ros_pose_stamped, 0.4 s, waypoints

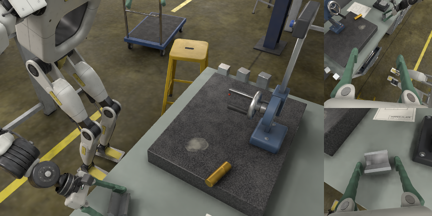R 636 -570 872, 70 31 -64, 40 -92 0, 102. L 419 30 1257, 32 -60 -73, -93 -35 -11, 124. Camera 958 -894 1694, -33 65 -68, 89 45 0
right_pose: {position: {x: 0.6363, y: -0.5701, z: 0.8716}, orientation: {x: -0.887, y: -0.186, z: -0.414, w: 0.087}}
right_gripper: {position: 0.1018}
left_pose: {position: {x: 0.4190, y: 0.0302, z: 1.2573}, orientation: {x: 0.753, y: -0.547, z: 0.329, w: 0.163}}
left_gripper: {position: 0.1240}

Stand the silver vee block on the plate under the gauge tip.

right_pose: {position: {x: 0.6364, y: -0.5702, z: 0.8706}, orientation: {x: -0.887, y: -0.185, z: -0.414, w: 0.086}}
right_gripper: {position: 0.0363}
left_pose: {position: {x: 0.4192, y: 0.0300, z: 1.2572}, orientation: {x: 0.753, y: -0.547, z: 0.328, w: 0.163}}
